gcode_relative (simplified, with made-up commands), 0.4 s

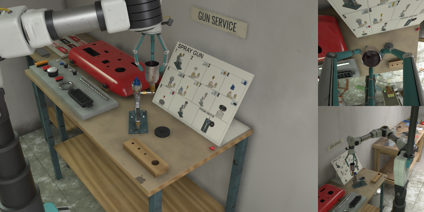R 592 -131 238, 0 0 -100, -66 -75 0, 72, tips 0 -42 199, 37 21 199, -37 21 200. Base. Camera -129 -1076 814, 53 65 -54, 78 -63 0

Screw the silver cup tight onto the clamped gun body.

G91 G1 X-0.1 Y0.0 Z-0.4 A0.0 B0.0 C0.0 S53.6
M100 (thumb) 0.0 11.2 0.0
M100 (index) -10.1 -5.0 0.0
M100 (middle) 9.5 -5.8 0.0
